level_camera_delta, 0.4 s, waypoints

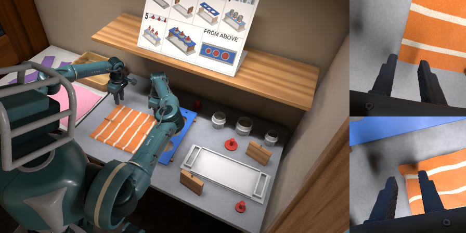R -54 966 905, -2 100 -6, -42 -6 -91, 30. L -255 967 1000, -3 100 -6, -42 -7 -90, 30. Base. Camera 1012, 2 73 68, 100 -3 0

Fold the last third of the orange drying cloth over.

R497539500 L501532500501500499500 B500500500
